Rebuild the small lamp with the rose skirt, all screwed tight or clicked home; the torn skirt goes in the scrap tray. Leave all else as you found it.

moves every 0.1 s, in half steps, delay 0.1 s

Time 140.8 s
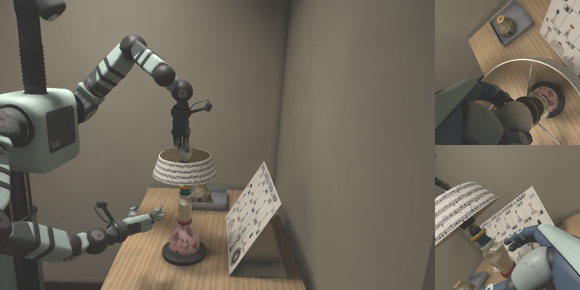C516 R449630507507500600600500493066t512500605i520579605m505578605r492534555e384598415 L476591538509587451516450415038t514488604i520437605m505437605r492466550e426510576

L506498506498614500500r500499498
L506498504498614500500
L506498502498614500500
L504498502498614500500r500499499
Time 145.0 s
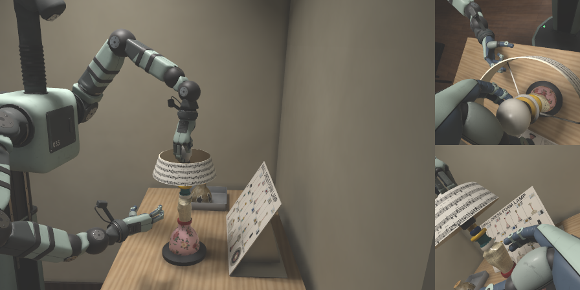C516 R449630508507500600600500493066t513500605i520579605m505578605r492534555e384598415 L476591537516586547528450582057t512495605i520426605m505426605r492466553e420506565

L506500504500388500500
L506500504500386500500
L504500506502388498500
L502498508502388498500
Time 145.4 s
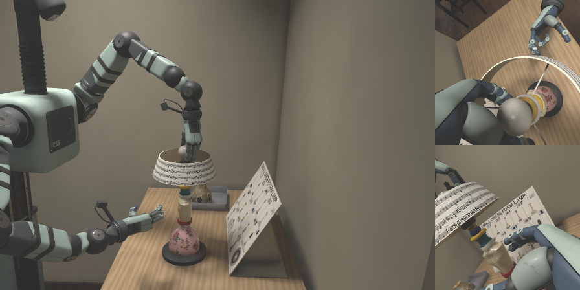C516 R449630508507500600600500493066t513500605i520579605m505578605r492534555e384598415 L477591537475587543457450575056t512495605i520426605m505426605r492467555e422507570

L502498508500388500500
L499500510500386500500
L499500512500386500500
L497500510500386498500
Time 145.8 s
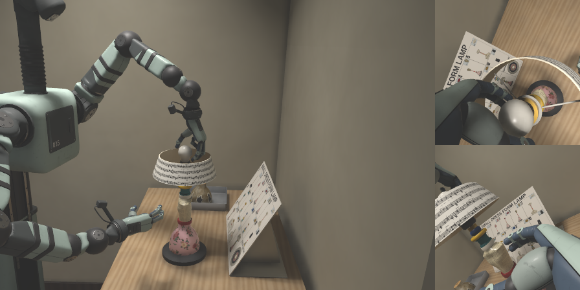C516 R449630508507500600600500493066t513500605i520579605m505578605r492534555e384598415 L477591538451586511416450518056t512495605i520426605m505426605r492467555e423507573

L495500510502386498500e511510513
L494500508502386500500e513512509
L492498507500388500500
L490500507500388500500
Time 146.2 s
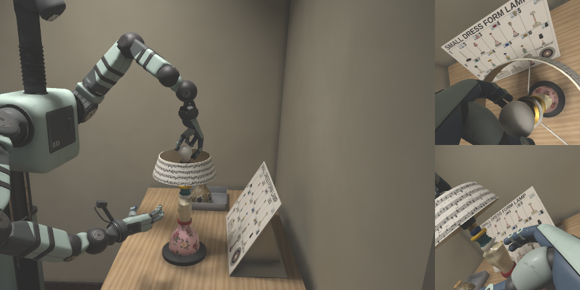C516 R449630508507500600600500493066t513500605i520579605m505578605r492534555e384598415 L477591538460587470430450449056t512495605i520426605m505426605r492467555e424508576

L490500505502386500500
L490498503502386500500
L490500501500388500500
L490500499500388498500
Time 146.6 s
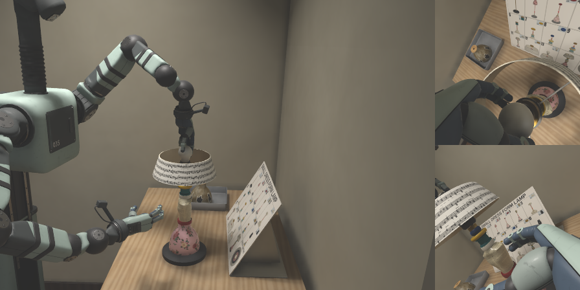C516 R449630508507500600600500493066t513500605i520579605m505578605r492534555e384598415 L476591538495587450492450414056t512495605i520426605m505426605r492467555e427510578

L490500497502386500500
L492500498502386500500e514518493
L492500496500386500500e514516495
L492498494500386498500e512514497
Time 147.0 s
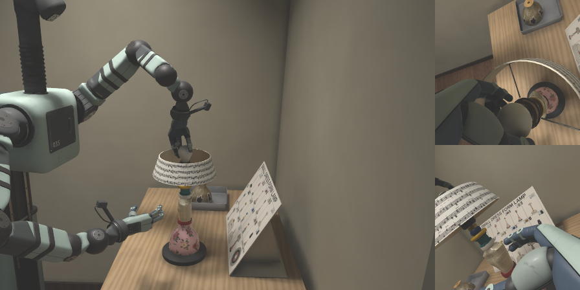C516 R449630508507500600600500493066t513500605i520579605m505578605r492534555e384598415 L476592538534587464559450437056t512495605i520426605m505426605r492467555e430514578

L494498494502392500500e514518497
L496500496500410500500
L498500498500436500500
L498500500500464500500
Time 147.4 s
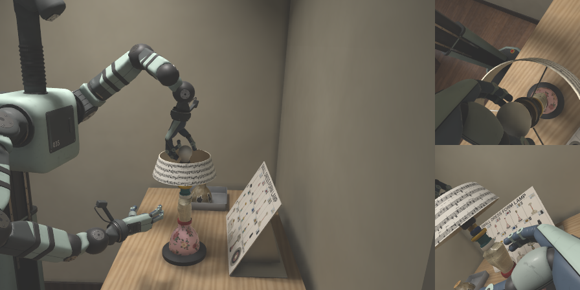C516 R449630508507500600600500493066t513500605i520579605m505578605r492534555e384598415 L475591537550587498586450496056t512495605i520426605m505426605r492467555e433518579

hold
hold
L496498502500502500500t500499500i500502500m500502500
L498498504500504500500t500495500i500505500m500505500
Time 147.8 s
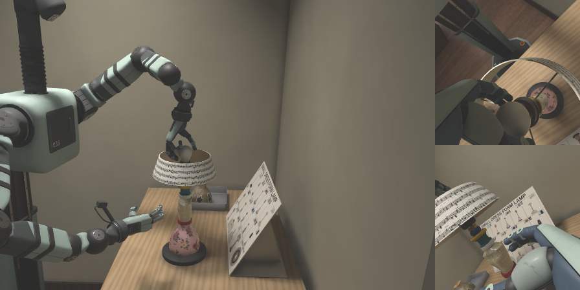C516 R449630508507500600600500493066t513500605i520579605m505578605r492534555e384598415 L475592537550587506586450510056t512495605i520426605m505426605r492467555e434519579

Lm500505500
L498500502500504500500i500505500m500505500
Lt500496500i500505500m500505500
L498500502500504500500t500496500i500505500m500505500
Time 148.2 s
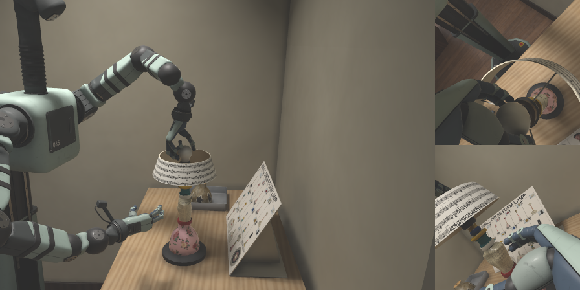C516 R449630508507500600600500493066t513500605i520579605m505578605r492534555e384598415 L475592538550587505586450508047t513491605i520431605m505431605r492467555e434519579

Lt500496500i500505500m500505500
L498498504500504500500t500501500i500505500m500501500
Lt500500499i500501500
L498498504500506498500t500491499i499504500m500505499r500499499
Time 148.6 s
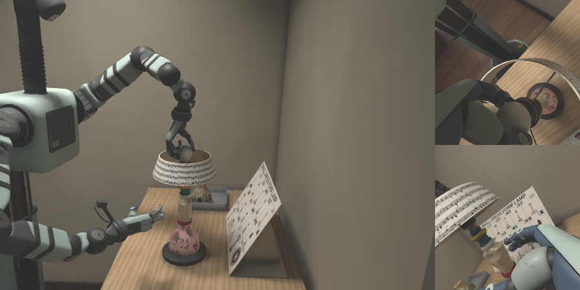C516 R449630508507500600600500493066t513500605i520579605m505578605r492534555e384598415 L475592538549587503587450505041t513489605i520436605m505435606r492467555e434519579

L498500504500518498500t501481497i499508498m500510497r500500498
L498500506498538500500t502475495i499512497m500513496r500500497
L500498508498570500500i499512497
L501498510500600500500t501475494i499512497m500513496r500500498
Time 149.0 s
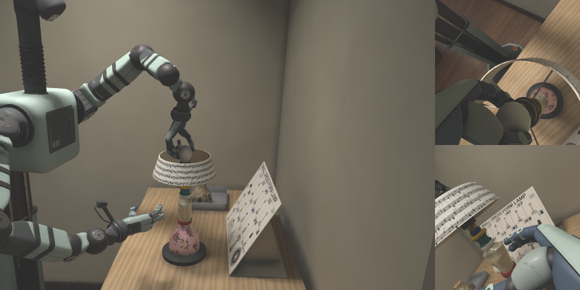C516 R449630508507500600600500493066t513500605i520579605m505578605r492534555e384598415 L475592538550587496586450493038t513487604i520437605m505436605r492466554e433517579

L501498510500614500500r500500498
L503498510500614500500r500500498
L503498510498616500500
L506498508498618500500i498512498r500500498
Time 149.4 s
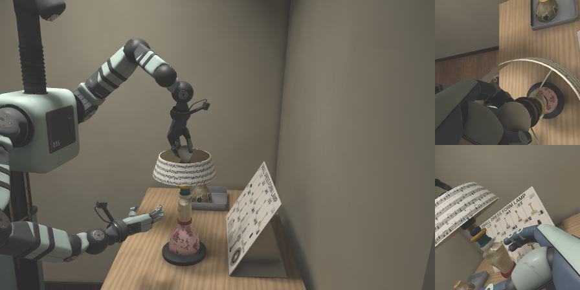C516 R449630507507500600600500493066t513500605i520579605m505578605r492534555e384598415 L476592538532587462556450434037t513487604i521438605m505436605r492466551e428512577

L506498506500618500500
L506498504500616500500
L506498502500614500500r500499498
L506498502498616500500
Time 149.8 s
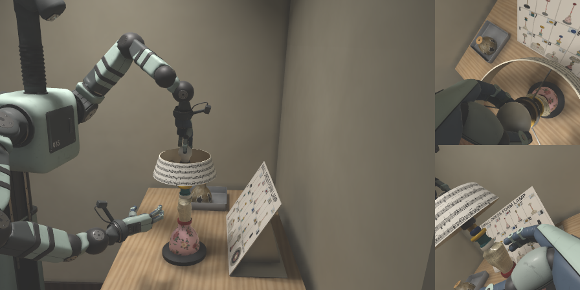C516 R449630507507500600600500493066t513500605i520579605m505578605r492534555e384598415 L476592538491587451485450414037t514487605i520438605m505437605r492466549e424508575

L504498500498618500500
L504498500498616500500
L502498498498616500500t498475494m500512497r500499499
L500498498498614500500
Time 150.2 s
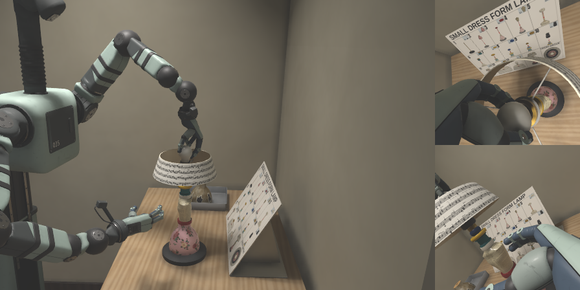C516 R449630507507500600600500493066t513500605i520579605m505578605r492534555e384598415 L477592537457587475426450455037t515488605i520438605m505437605r492465548e422506573

L498498498498618500500
L496498498500616500500
L494498498500614502500
L494498500498616502500
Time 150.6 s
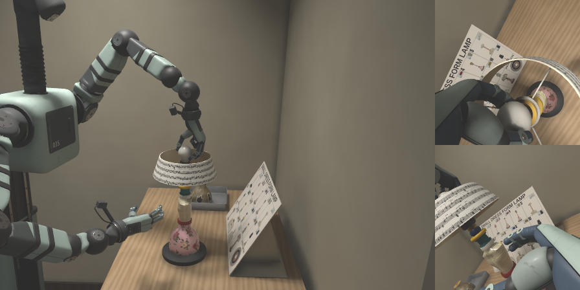C516 R449630507507500600600500493066t513500605i520579605m505578605r492534555e384598415 L476592537453587516418450527037t515487605i520437605m505437605r492464547e421506570

L492498502498616502500
L492498502500616500500
L490498503500616500500t496476494m500513496r500499500
L492498506500610502500
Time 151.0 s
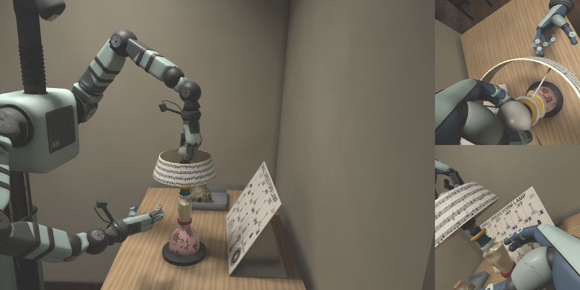C516 R449630507507500600600500493066t513500605i520579605m505578605r492534555e385598415 L476592536482587546467450580037t515487605i521437605m505436606r492464547e420506566

L494498506500584502500
L496498506500556502500
L498498506500540500500
L498498506500536500500
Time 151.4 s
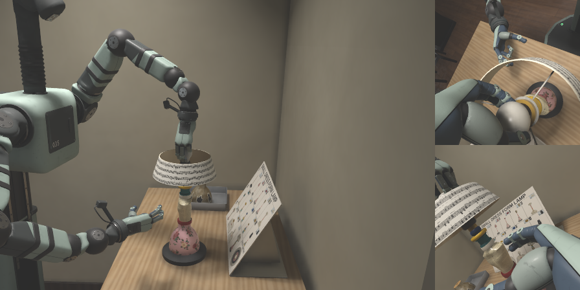C516 R449630508507500600600500493066t513500605i520579605m505578605r492534555e385598415 L475592537512587548521450584037t512486604i521437606m505435606r492464547e419506563

L498498506500536500500
L498498506502536500500
L498498506502538500500
L498498506500536500500t500477494m500515495
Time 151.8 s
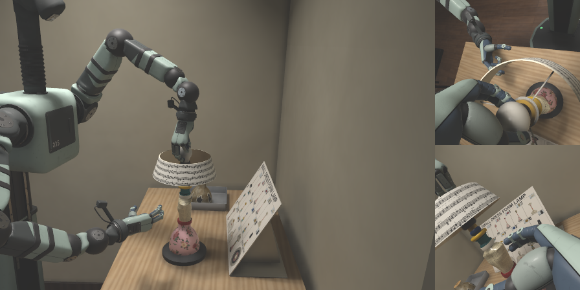C516 R449630508507500600600500493066t513500605i520579605m505578605r492534555e385598415 L475592537525587543543450575037t512486604i520437606m505435606r492464547e418506561

L498498506500536500500
L498498506500538500500
L498498506502538500500
L498498506502536500500
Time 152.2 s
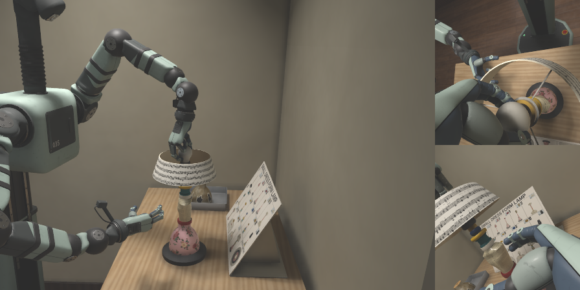C516 R449630508507500600600500493066t513500605i520579605m505578605r492534555e385598415 L475592537536587534562450561037t513486604i520437605m505435605r492464547e417506559

L498498506500526500500
L498498506500518500500
L498498506502514500500
L498498506502512500500
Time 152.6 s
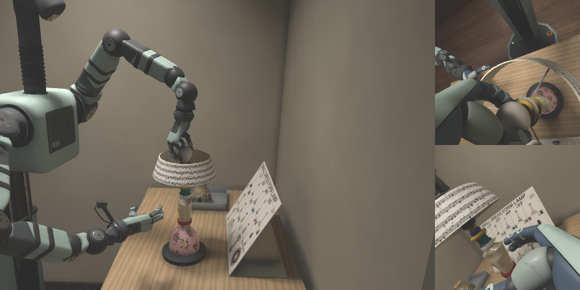C516 R449630507507500600600500493066t513500605i520579605m505578605r492534555e385598415 L475592537542587527573450547037t514486604i520437605m505436605r492464547e416506557

L498498506500512500500
L498498506500512500500
L498498504500496500500t496477494m500514496
hold
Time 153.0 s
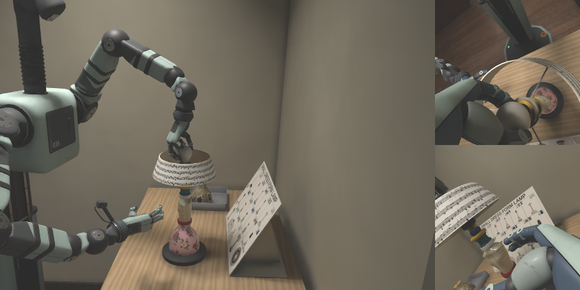C516 R449630507507500600600500493066t513500605i520579605m505578605r492534555e385598415 L475592537544587523577450540037t515486604i520437605m505436605r492464547e416506557

hold
hold
hold
hold
L498500502e507500514
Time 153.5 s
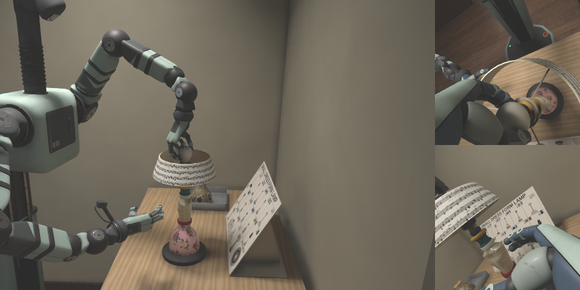C516 R449630508507500600600500493066t513500605i520579605m505578605r492534555e385598415 L475592537543587524575451544037t513486604i520437605m505435605r492464547e416506557

Lt496477494e510498531
L498500504500502500500e512498535
Le514502531
L498500502e516504529
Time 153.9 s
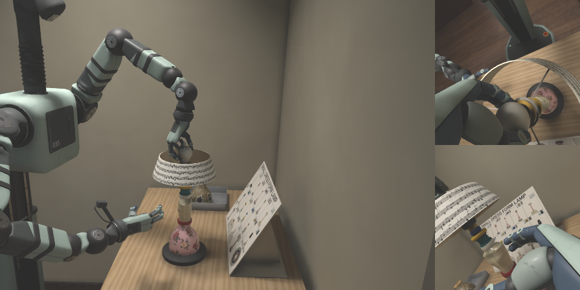C516 R449630508507500600600500493066t513500605i520579605m505578605r492534555e385598415 L475592537543587524575451544037t513486604i520437605m505435605r492464547e418505562

Le518508527
Le520510525
L498500502e523514523
Le523516521
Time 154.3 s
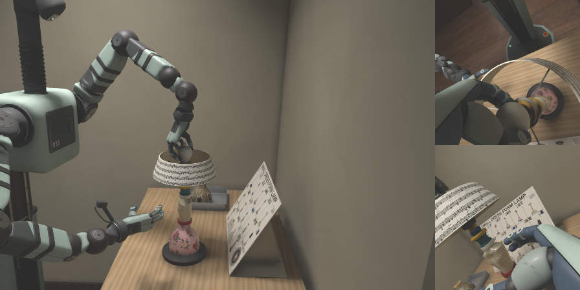C516 R449630508507500600600500493066t513500605i520579605m505578605r492534555e385598415 L475592537543587524575451544037t513486604i520437605m505436605r492464547e421506569

Le525520520
L498500500e527522518
Le527526516
Le527528514
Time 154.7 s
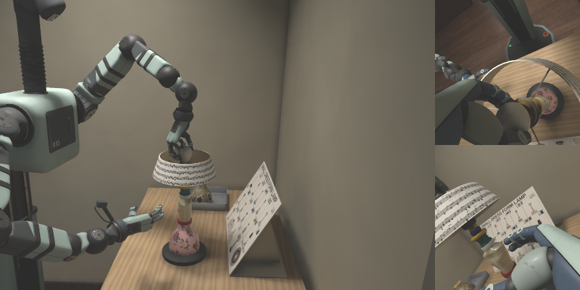C516 R449630508507500600600500493066t513500605i520579605m505578605r492534555e385598415 L475592537543587524575451544037t513487604i520437605m505436605r492464547e426510575

R495498492 Lt497488498i500506499m500507499
R490498473 Lt500499500i500499500m500500501e510510501
R485500457 L496498500t500501500m500499500
R479500445 Li500499500
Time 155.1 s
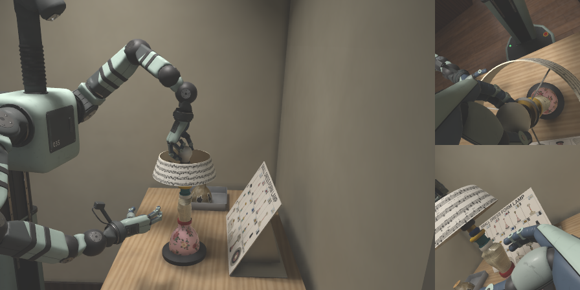C516 R448630504507500600600500493066t513500605i520579605m505578605r492534555e383597414 L475592537543587524575450543040t514488605i520437605m504435606r492464547e429513577

R478498439 L496496500t499500500i500499500m500499499
R476498438 L496494500t499500500i500499500m500499500
R477498445 L492488500t499504500i500495500m500495500
R483498455 L488482497t499507500i500492500m500492500r500501504
